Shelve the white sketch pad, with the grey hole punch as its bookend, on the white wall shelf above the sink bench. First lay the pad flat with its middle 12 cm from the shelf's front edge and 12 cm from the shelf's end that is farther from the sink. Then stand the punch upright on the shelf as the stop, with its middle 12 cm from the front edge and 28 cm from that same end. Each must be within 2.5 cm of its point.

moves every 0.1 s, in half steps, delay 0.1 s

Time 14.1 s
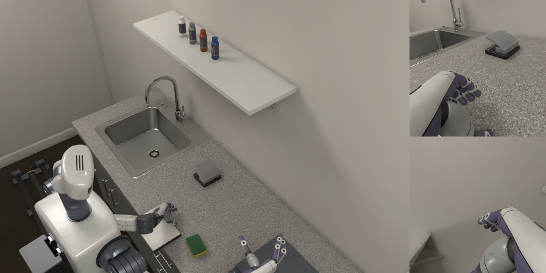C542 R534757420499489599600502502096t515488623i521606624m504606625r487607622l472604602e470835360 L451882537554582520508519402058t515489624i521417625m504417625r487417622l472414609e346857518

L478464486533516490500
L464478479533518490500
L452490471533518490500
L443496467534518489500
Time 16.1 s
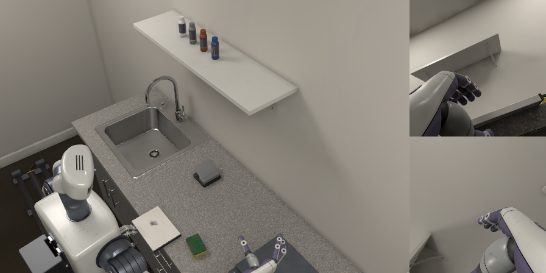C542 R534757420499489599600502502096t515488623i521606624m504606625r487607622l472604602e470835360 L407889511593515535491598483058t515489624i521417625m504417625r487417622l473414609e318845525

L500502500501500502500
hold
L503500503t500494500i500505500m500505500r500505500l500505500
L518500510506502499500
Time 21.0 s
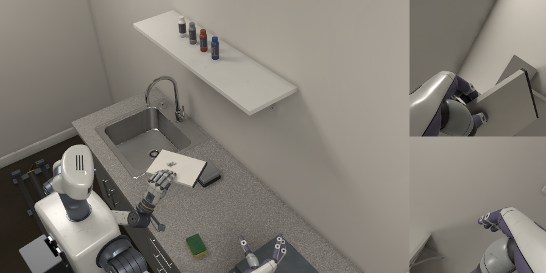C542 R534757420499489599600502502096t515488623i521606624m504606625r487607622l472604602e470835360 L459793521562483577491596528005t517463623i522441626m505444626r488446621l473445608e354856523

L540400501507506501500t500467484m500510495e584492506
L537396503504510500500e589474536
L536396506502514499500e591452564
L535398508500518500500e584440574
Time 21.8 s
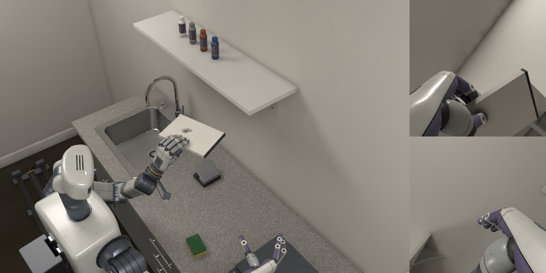C542 R534757420499489599600502502096t515488623i521606624m504606625r487607622l472604602e470835360 L474749523576482562498595531006t516463623i522441626m505444626r488445621l473445608e389840539

L524396524496536500500e530408572
L525396526496536500500e520404568
L525398526496534500500e514406560
L524406524497528499500e512414545
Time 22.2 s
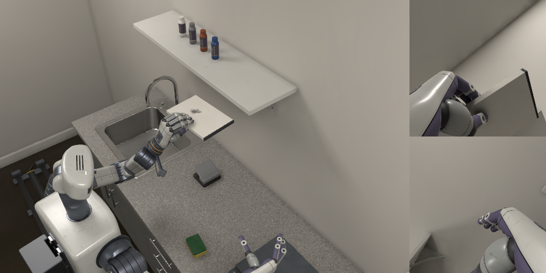C542 R534757420499489599600502502096t515488623i521606624m504606625r487607622l472604602e470835360 L480727527590484542505596527006t516463623i522441626m505444626r487445621l473445608e397821553

L524418520497522499500e512426532
L524432515497514499500e515438519
L520446511
L513468505500502500500
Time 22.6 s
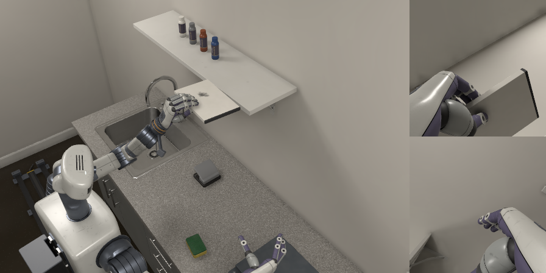C542 R534757420499489599600502502096t515488623i521606624m504606625r487607622l472604602e470835360 L486711530594485529508597524006t516463623i522441626m505444626r487445621l473445608e400804561

hold
Lt500468484i498526487r501502500
L498500501501500497500
hold
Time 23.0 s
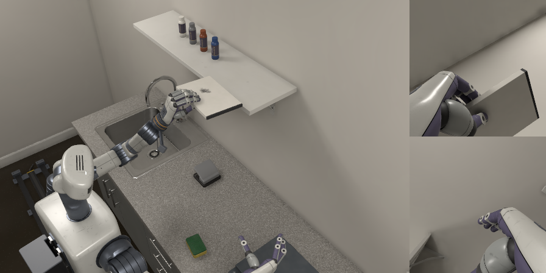C542 R534757420499489599600502502096t515488623i521606624m504606625r487607622l472604602e470835360 L487709530595485528508597525006t516463623i521441626m505444626r488445622l473445608e401801561

hold
L522500514501498497500
L547502531
L567506546501496497500
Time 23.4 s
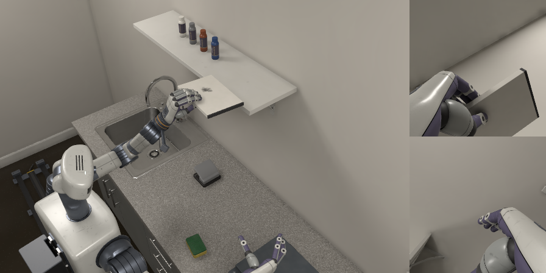C542 R534756420499489599600502502096t515488623i521606624m504606625r487607622l472604602e470835360 L490709532594484529509596525006t516463623i521441626m505444626r488445622l473445608e402801560

L577508553500494496500
L580510556502494495500
L576516551502496495500
L557528538
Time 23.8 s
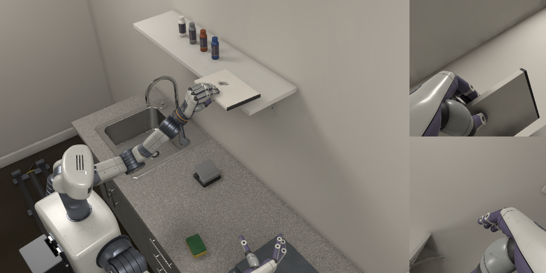C542 R535757420499489599600502502096t515488623i521606624m504606625r487607622l472604602e470835360 L506711544593481532510596526006t516463623i521441626m505444626r488445622l473445608e410804553

L538540526499498498500
L520538515501498497500
L508530507501498497500
L501516502
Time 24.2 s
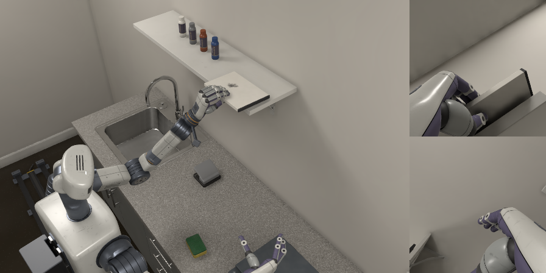C542 R534757420499489599600502502096t515488623i521606624m504606625r487607622l472604602e470835360 L513719549592480533511596526006t516463623i521441626m505444626r488445622l473445608e416811543

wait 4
Lt499469485m500511494
hold
L497496499
hold
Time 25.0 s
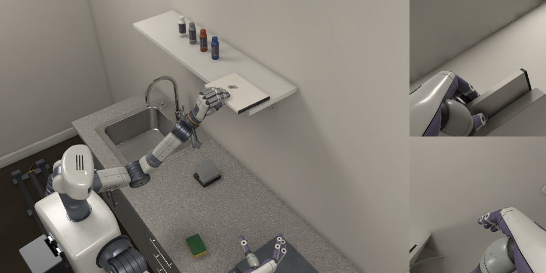C542 R534757420499489599600502502096t515488623i521606624m504606625r487607622l472604602e470835360 L514720549592480534512596526006t516463623i521441626m505444626r488445622l473445608e416813541

hold
hold
L499500498500500500500t499483494i500514495m500506497r500501500
Lt500499500i500501500m500501500r500501500
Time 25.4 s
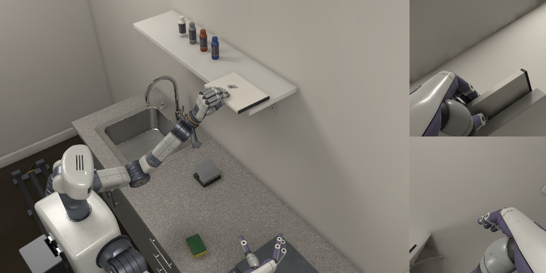C542 R534757420499489599600502502096t515488623i521606624m504606625r487607622l472604602e470835360 L513720549592480534512596526006t515463623i520441626m505444626r488445622l473445608e416813542

Lt500502500i500498500m500498500r500498500l500498500
Lt500503500i499496500m500496500r500496500l500495500
Lt499509499i500490499m500487500r500486500l499487501
Lt499520499i500482499m500481499r500482500l499480501
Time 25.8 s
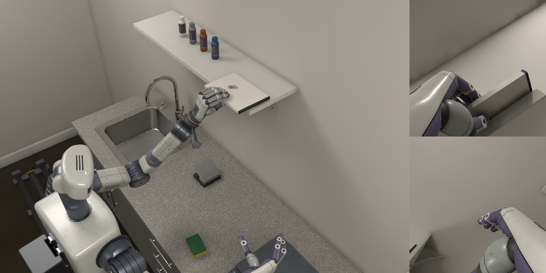C542 R534757420499489599600502502096t515488623i521606624m504606625r487607622l472604602e470835360 L513720549592480534511596526012t516467624i521439626m505442626r488444622l473443608e416813542

Lt499521499i500486500m500484500l499486501
Lt500511500i500492500r500489500l501488500
Lt500501501
Lr499496500
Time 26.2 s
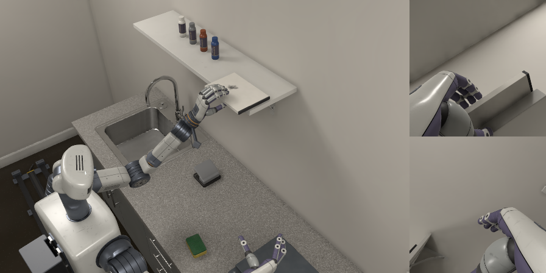C542 R534757420499489599600502502096t515488623i521606624m504606625r487607622l472604602e470835360 L513720549592480534512596526050t515488624i521423626m505423626r488426622l472424610e416813542

hold
Lt500498500l500499500
L498500501
L497500497t500497500
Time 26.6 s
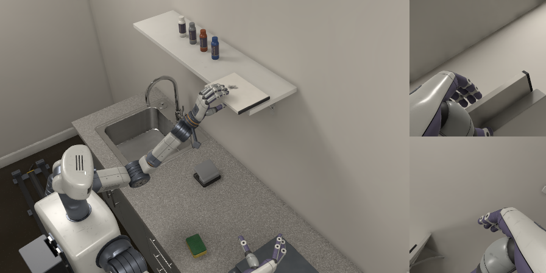C542 R534757420499489599600502502096t515488623i521606624m504606625r487607622l472604602e470835360 L513720549592480534511596526048t515486625i521422625m505423626r487422622l473420609e416813542

L490498492497498503500t500498500
L480496485491496509500t500499500m499500499e474478545
L470492478485494516500t500501500e466460561
L462490474479492523500
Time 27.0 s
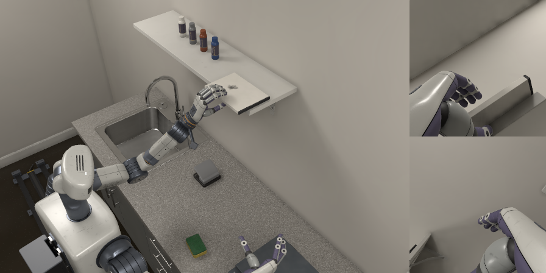C542 R535757420499489599600502502096t515488623i521606624m504606625r487607622l472604602e470835360 L510719547592485536507597522046t515483624i521422625m504423625r487422622l473420610e413811546

L463490473477492526500
L473488475477490528500e494436531
L486484484476490529500e500416529
L500478496476490529500e501396526
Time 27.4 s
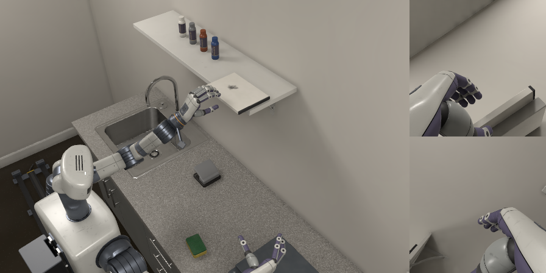C542 R534756420499489599600502502096t515488623i521606624m504606625r487607622l472604602e470835360 L503718542590509543488599505047t515484624i521422625m504423625r487422622l473420610e409800556

L507474506476490529500e503396516
L507470510475488527500e514412498
L506474508477490526500
L508478503481492522500
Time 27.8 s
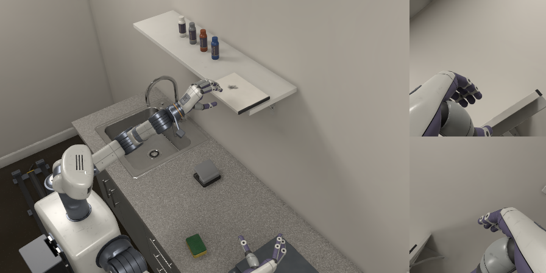C542 R534756420499489599600502502096t515488623i521606624m504606625r487607622l472604602e470834360 L504713543582534545469594486047t515484624i521422625m504423625r487422622l473420610e411779558

L505484502487494515500
hold
hold
L499500503500500500500
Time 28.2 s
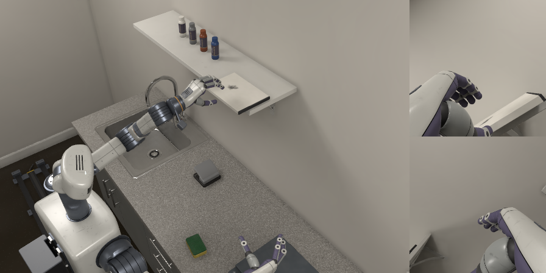C542 R534757420499489599600502502096t515488623i521606624m504606625r487607622l472604602e470834360 L505711543577545545461589477047t515484624i521422625m504423625r487422622l473420610e414771555

L501500502
hold
L508500503
L517500512
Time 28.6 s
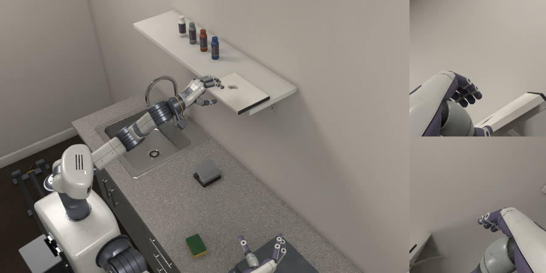C542 R534757420499489599600502502096t515488623i521606624m504606625r487607622l472604602e470834360 L505711544577545545461589477047t515484624i521422625m504423625r487422622l473420610e414771555

L527502521
L534500526
L542500529
L548500533
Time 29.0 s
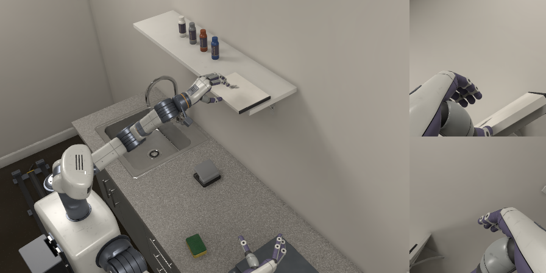C542 R534757420499489599600502502096t515488623i521606624m504606625r487607622l472604602e470834360 L511711548577545545461589477047t515485624i521422625m504423625r487422622l473420610e415771554

L549500535t500499500
L545500532
L542500529
L536502525e507486490
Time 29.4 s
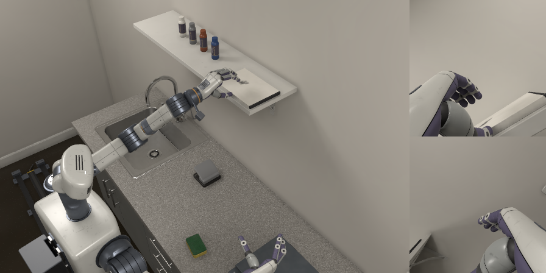C542 R534757420499489599600502502096t515488623i521606624m504606625r487607622l472604602e470834360 L521711555577545545461589477047t515485624i521422625m504423625r487422622l473420610e418769551

L530502522
L522500519
L516500510t500499500
hold
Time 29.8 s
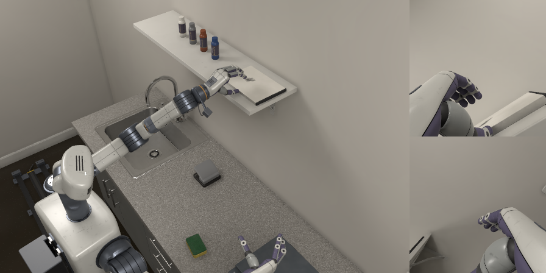C542 R534757420499489599600502502096t515488623i521606624m504606625r487607622l472604602e470835360 L527711559577545545461589477047t515484624i521422625m504423625r487422622l473420610e420766549

L503500501
hold
hold
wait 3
L503500501
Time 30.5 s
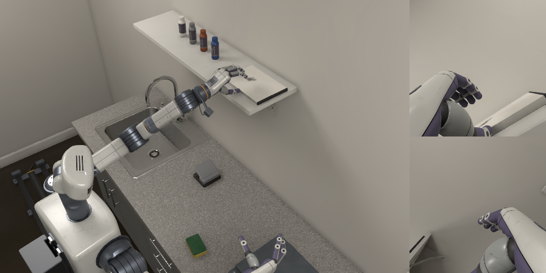C542 R534757420499489599600502502096t515488623i521606624m504606625r487607622l472604602e470835360 L527711560577545545461589477046t515484625i521422625m504423625r487422622l473420610e420766549

hold
L500500500
Lt500501500
L495500498t500503500i500497500m500497500r500498500l500497500
L471500485
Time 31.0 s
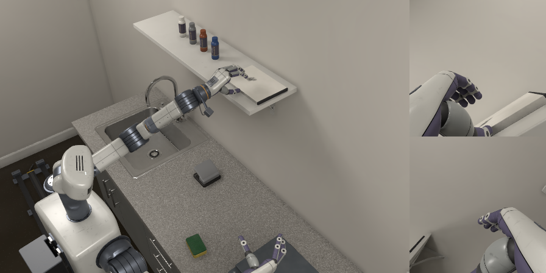C542 R534757420499489599600502502096t515488623i521606624m504606625r487607622l472604602e470835360 L527711560577545545461589477047t515484624i521422625m504423625r487422622l473420610e420766549

L443500471501502497500
L417510467504504494500
L401524475505508491500
L400546488506508493500e435568556
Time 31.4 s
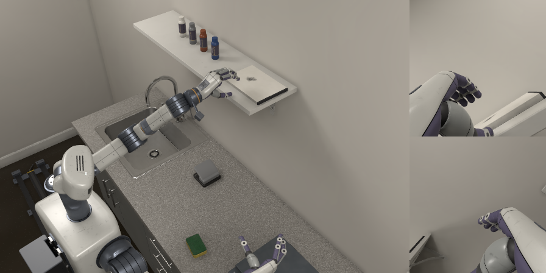C542 R535757420499489599600502502096t515488623i521606624m504606625r487607622l472604602e470835360 L517712554579543544463590479051t515486624i521420625m504420625r487420622l473417610e416772554

L407564503505506498500e426568554
L418578513501504508500e421560549
L430584521498504519500e424544541
L439588525495502527500e426534536
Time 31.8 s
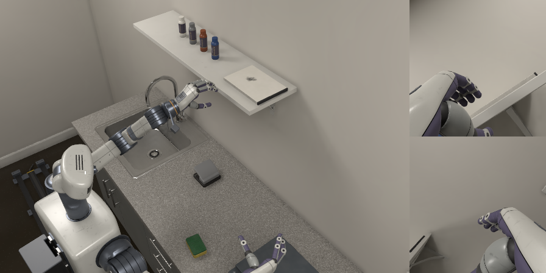C542 R534757420499489599600502502096t515488623i521606624m504606625r487607622l472604602e470835360 L497724554582540542464592484052t515487624i521420625m504420625r487420622l473417610e401786565

L448590530492500530500e432524529
L456594533488500532500
L462596537485498531500
L468598536490496522500
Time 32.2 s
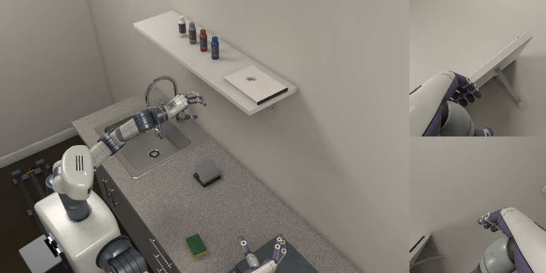C542 R534757420499489599600502502096t515488623i521606624m504606625r487607622l472604602e470835360 L485744560572558539446581479052t515487624i521420625m504420625r487420622l473417610e386792571

L471602537499496512500
L475606536502496504500
L476602535503496501500e426556496
L481604535503496501500
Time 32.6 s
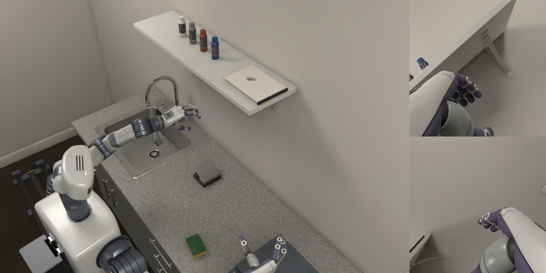C542 R534757420499489599600502502096t515488623i521606624m504606625r487607622l472604602e470835360 L478769568564566539439575475052t515487624i521420625m504420625r487420622l473417610e369806572

L483606536503494501500
L487608534503494501500
L491606533502494504500
L492608535500494504500
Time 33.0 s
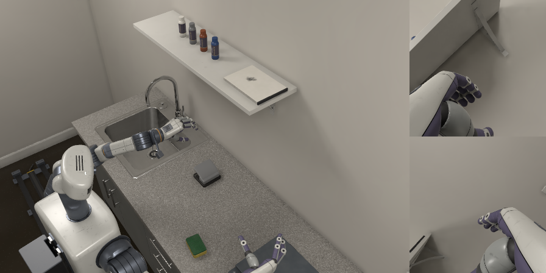C542 R534757420499489599600502502096t515488623i521606624m504606625r487607622l472604602e470835360 L475791576562566543439575474052t515487624i521420625m504420625r487420622l473417610e357817568

L493608532499494507500e464534479
L494608531499494507500e471530480
L496608530499496507500
L498610529503496503500
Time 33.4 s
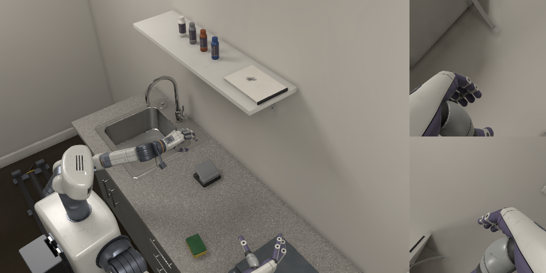C542 R534757420499489599600502502096t515488623i521606624m504606625r487607622l472604602e470835360 L473811582558568545437572471052t515487624i521420625m504420625r487420622l473417610e351823564

L499608527511496495500
L500612524520496486500
L499608522525498482500
L496592515524498485500e518604371
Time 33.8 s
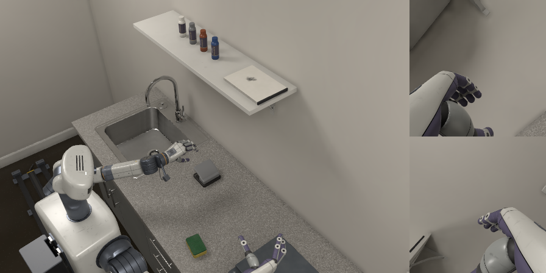C542 R534757420499489599600502502096t515488623i521606624m504606625r487607622l472604602e470835360 L473834589559563551440576475052t515487624i521420625m504420625r487420622l473417610e348836553

L496572511519498489500e534588368
L497560512516498491500e556574362
L498562514515500493500e587560348
L494584516513500499500e607538355
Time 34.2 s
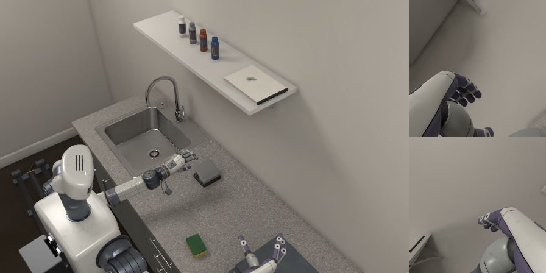C542 R534757420499489599600502502096t515488623i521606624m504606625r487607622l472604602e470835360 L472850592564549559448584486052t515487624i521420625m504420625r487420622l473417610e355855526

L490596518511500500500e593512401
L490586516505500502500e554498460
L489562518e522496499
L491532515
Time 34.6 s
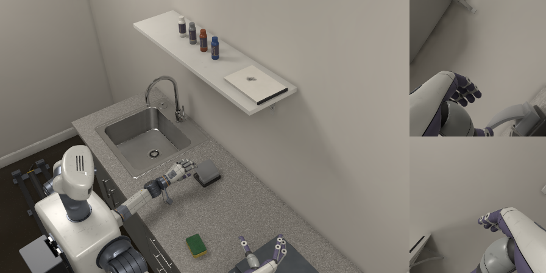C542 R535757420499489599600502502096t515488623i521606624m504606625r487607622l472604602e470835360 L471869595564545562448585492052t515487624i521420625m504420625r487420622l473417610e372859505

hold
L500498500
hold
L505500502t500494500i500505500m500505500r500505500l500504500
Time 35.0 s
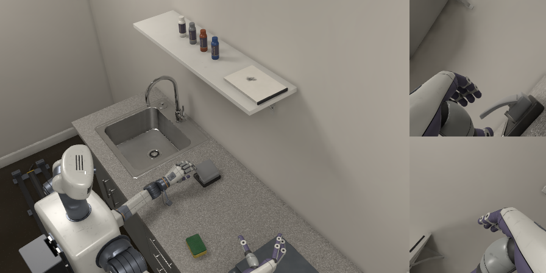C542 R534757420499489599600502502096t515488623i521606624m504606625r487607622l472604602e470835360 L470873597564545562448585492052t515487624i521420625m504420625r487420622l473417610e373859506

L525504517
L546508534i500505500r500506500e545482541
L560510541t500496500i500505500m500504500r500506500l500503500e555472554
L560512541t500496500i500505500m500504500r500506500l500504500e556468556
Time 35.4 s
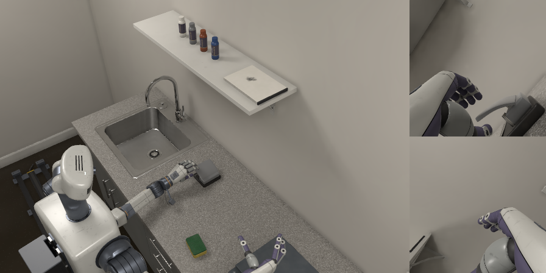C542 R534757420499489599600502502096t515488623i521606624m504606625r487607622l472604602e470835360 L476874602564545562448585492042t515481625i521425625m504425625r487425622l473421610e381855513

L550510532t500496500i500505500m500504500r500506500e550468543
L532506523t500496500i500505500m500504500r500506500l500504500e535474534
L516502510t500495500i500505500m500504501r500506500l500504500e517486519
L504500505t500495500i500505500m500504501r500506500l500504500e505496506
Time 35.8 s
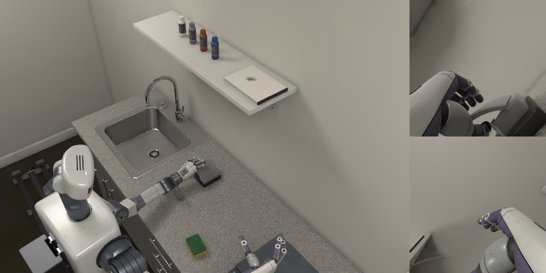C542 R534757420499489599600502502096t515488623i521606624m504606625r487607622l472604602e470835360 L485876607564545562448585492032t515477625i521431625m504429625r487432622l473425610e389851520

Lt500495500i500505500m500505500r500506500l500504500
Lt500495500i500505500m500506500r500506500l500505500
Lt500501500i500505500m500506500r500506499l500505500
Lt500501500i500505500m500505500r500507499l500505500
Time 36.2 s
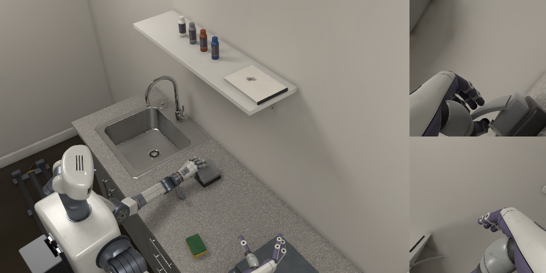C542 R534757420499489599600502502096t515488623i521606624m504606625r487607622l472604602e470835360 L486876608564545562448585492021t515472625i521437625m504435625r487440622l472430610e389850521

Li501500500m500506500r500501499l500506500
Li500499500m500506500l500506500
Lt500490498i500506499m500502499r501502499l500508500
Lt502475492i499514495m501506496
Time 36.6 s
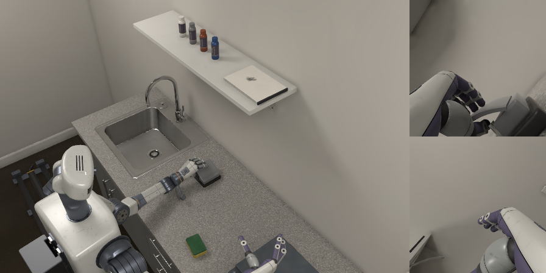C542 R534757420499489599600502502096t515488623i521606624m504606625r487607622l472604602e470835360 L486876608564545562448585493019t515473625i521439626m503440627r487442621l472440610e389850521

Lt504464485i499520492m501510494r501504499
Lt503469486i499521491m501513494r501506498
Lt503474488i499522491m501513494r501507497l500501500
hold
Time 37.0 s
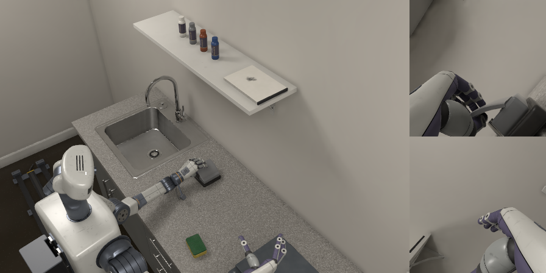C542 R534757420499489599600502502096t515488623i521606624m504606625r487607622l472604602e470835360 L486875608565543563449586493007t517463622i523442625m504440625r488443621l472444610e390850521

Lt502474488m500513494
L497506499497498503500i496521490
hold
hold
